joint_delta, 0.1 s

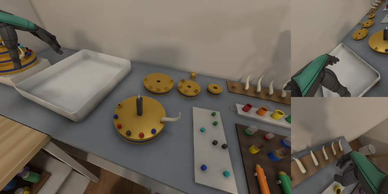R joints 135 75 -120 71 79 -87 81, 522 -597 104, 0 31 -95, 8 -95 -31, 24, tips 15 27 125, 24 66 125, 6 66 125, -10 40 66, -21 39 59. L joints 124 71 -90 96 106 -72 -12, 563 303 223, 0 0 -100, -79 61 0, 96, tips 15 12 123, 21 -106 124, 4 -106 125, -13 -107 122, -28 -104 102. Torso joints 147. Base. Head -3 31. Camera 200 -5 405, 70 -4 -72, -5 -100 1

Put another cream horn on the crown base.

R464486513410515546532499t500500500r500500500l500500500 B500500500
